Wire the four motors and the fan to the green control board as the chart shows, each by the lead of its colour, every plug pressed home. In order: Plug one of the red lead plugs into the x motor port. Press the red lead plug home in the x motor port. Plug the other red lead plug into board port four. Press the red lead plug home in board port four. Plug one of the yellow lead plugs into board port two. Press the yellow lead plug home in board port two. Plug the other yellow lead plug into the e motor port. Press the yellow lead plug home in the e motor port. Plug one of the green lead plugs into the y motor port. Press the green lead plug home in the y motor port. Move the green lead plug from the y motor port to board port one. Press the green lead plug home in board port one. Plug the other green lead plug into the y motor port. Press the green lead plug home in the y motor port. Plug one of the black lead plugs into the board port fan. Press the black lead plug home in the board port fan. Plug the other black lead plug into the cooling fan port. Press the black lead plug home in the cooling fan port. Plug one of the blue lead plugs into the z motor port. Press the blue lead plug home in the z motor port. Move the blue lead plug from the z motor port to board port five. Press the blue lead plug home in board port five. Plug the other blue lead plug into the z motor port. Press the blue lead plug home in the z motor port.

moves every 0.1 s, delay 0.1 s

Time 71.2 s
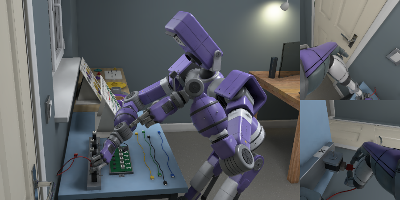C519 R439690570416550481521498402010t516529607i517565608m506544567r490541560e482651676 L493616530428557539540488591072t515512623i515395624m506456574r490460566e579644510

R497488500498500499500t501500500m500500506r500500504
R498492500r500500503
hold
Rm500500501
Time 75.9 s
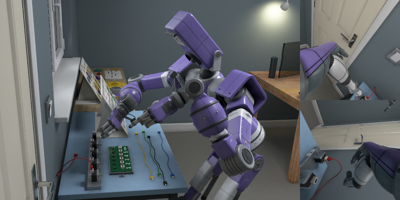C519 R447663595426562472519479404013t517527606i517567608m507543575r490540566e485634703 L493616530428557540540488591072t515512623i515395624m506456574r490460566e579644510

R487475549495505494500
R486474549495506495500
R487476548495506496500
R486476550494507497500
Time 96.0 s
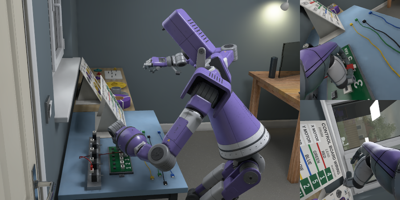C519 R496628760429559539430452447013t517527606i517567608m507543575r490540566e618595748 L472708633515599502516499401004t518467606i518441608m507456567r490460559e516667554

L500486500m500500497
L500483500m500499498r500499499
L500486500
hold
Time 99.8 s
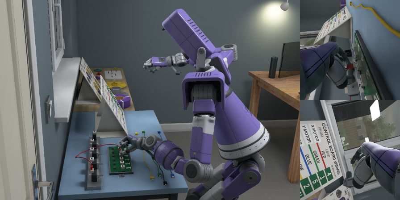C519 R496628760430559539430452447013t517527606i517567608m507543575r490540566e618595748 L464701630414550493517516403004t518467606i519442608m507455562r489457556e553680551

hold
L500501500501499502500
L500501500501499504500
L501502500
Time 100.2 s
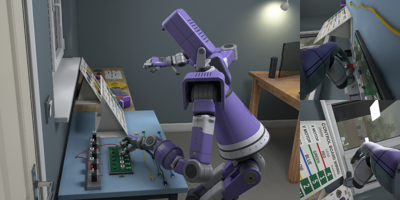C519 R496628760429559539430452447013t517527606i517567608m507543575r490540566e618595748 L464701630414550493517516403004t518467606i519442608m507455562r489457556e554680551

L501502500
L500503500
L500503500
L500503500
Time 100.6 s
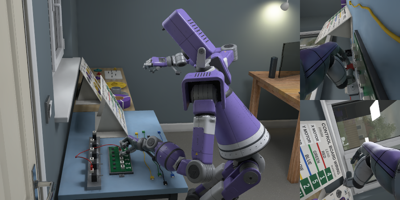C519 R496628760429559539430452447013t517527606i517567608m507543575r490540566e618595748 L464702630412548493517517403004t518467606i519442608m507455562r489457556e556681552

hold
hold
L500502500
L501502500
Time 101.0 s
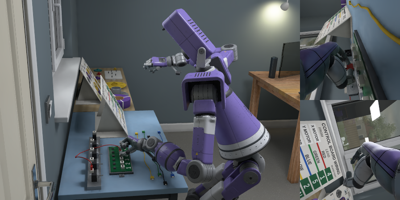C519 R496628760429559539430452447013t517527606i517567608m507543575r490540566e618595748 L464702630412547493517517403004t517467606i519442608m507455562r489457556e556681552

L502502500
L502502501
L503502501
L503501501500500500500
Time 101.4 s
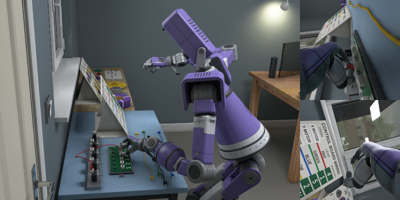C519 R496628760429559539430452447013t517527606i517567608m507543575r490540566e618595748 L464702630412547493517517403004t517467606i519442608m507455562r489457556e557681552

hold
hold
L503503501
L504504501
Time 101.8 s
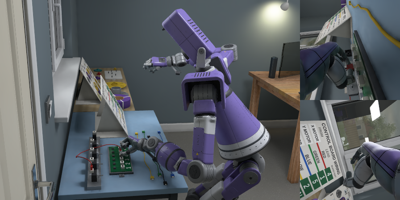C519 R496628760429559539430452447013t517527606i517567608m507543575r490540566e618595748 L464702630412547493517517403004t517467606i519442608m507455562r489457556e557681553

L504505501
L504507501
L503508502
L503508502
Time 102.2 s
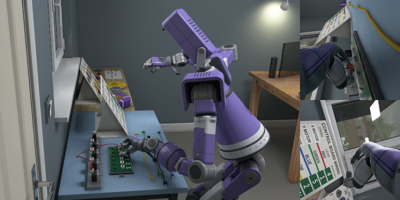C519 R496628760429559539430452447013t517527606i517567608m507543575r490540566e618595748 L465702631412546493517518403003t515466606i519442608m507455562r489457556e558682553

L503508501
Lt507482490
hold
L503507501
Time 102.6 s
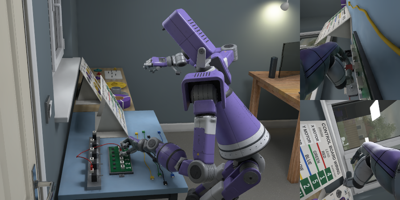C519 R496628759429559539430452447013t517527606i517567608m507543575r490540566e618595748 L465703631412546493517518403003t514466606i519442608m507455562r489457556e558682554

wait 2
L503507501496500498500t507480489i504520486
L504507502493500498500t508480488i504520485
L504507502493500498500
hold
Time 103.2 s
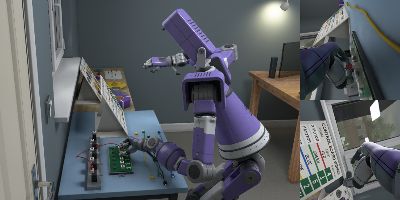C519 R496628759429559539430452447013t517527606i517567608m507543575r490540566e618595748 L465703631412547491517513402003t514466606i518442608m507455562r489457556e556682553

L504507501503500499500
L504507500508500500500
L504508500510500501500
L504508500509500500500
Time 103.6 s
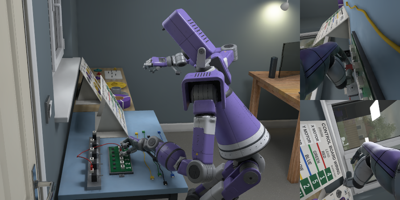C519 R496628759429559539430452447013t517527606i517567608m507543575r490540566e618595748 L465703631412546492517516403003t515466606i518442608m507455562r489457556e557682553

L503508501504500499500t505480487i504520486
L503508502497500498500
L503508502495500498500
hold
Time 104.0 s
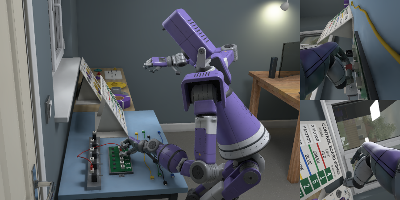C519 R496628759429559539430452447013t517527606i517567608m507543575r490540566e618595748 L465703631412546494517521404003t514466606i519442608m507455562r489457556e560682554

hold
L503507502495500498500
L503507502492500497500
L503507502493500498500
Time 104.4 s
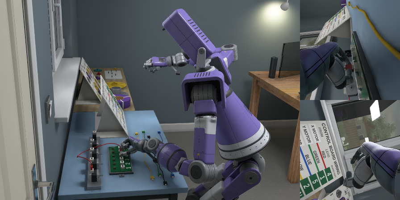C519 R496628759429559539430452447013t517527606i517567608m507543575r490540566e618595748 L465703631412547492518516403003t513466606i519441608m507455562r489457556e558682554

hold
L504507500502500499500
L504507500508501500500
L503507500510501501500
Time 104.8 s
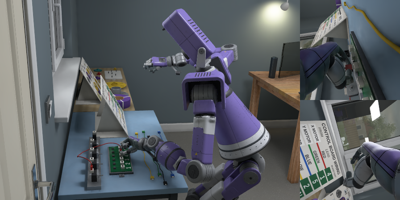C519 R496628760429559539430452447013t517527606i517567608m507543575r490540566e618595748 L465703631412547490518512402003t513466606i519441609m507455562r489457556e556682554

L503507500509500501500
L503507501503500499500
L503507501497500498500
L503507501495500498500
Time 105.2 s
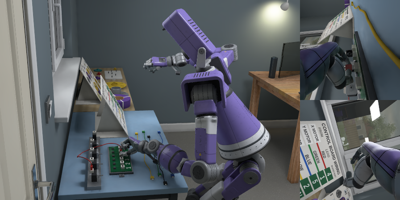C519 R496628759429559539430452447013t517527606i517567608m507543575r490540566e618595748 L465703631411546495517523404003t513466606i519441609m507455562r489457556e560682554

L503507501496500498500
hold
L503507501
Lt508481488
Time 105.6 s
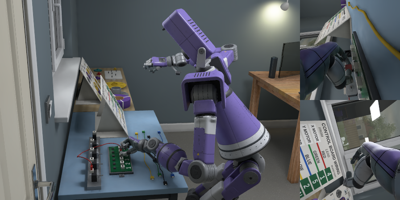C519 R496628760429559539430452447013t517527606i517567608m507543575r490540566e618595748 L465703631412547493517518403003t513465606i519441609m507455562r489457556e558682553

hold
hold
L503503501
L503499501
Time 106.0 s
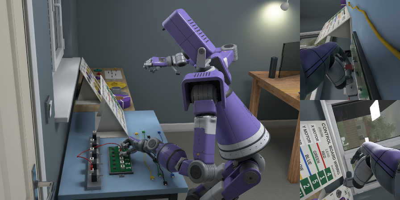C519 R496628759429559539430452447013t517527606i517567608m507543575r490540566e618595748 L465703631412547493517518403003t513466606i519441609m507455562r489457556e558682553

L503496501
L503495501
hold
hold
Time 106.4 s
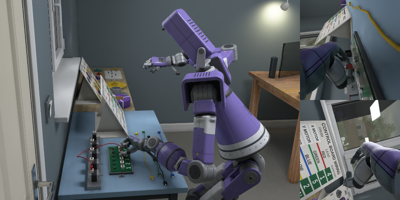C519 R496628760429559539430452447013t517527606i517567608m507543575r490540566e618595748 L465702631412548493517517403003t517466606i519442608m507455562r489457556e557681553

hold
L500500500
hold
L498499501499503499500t502481489i504520486
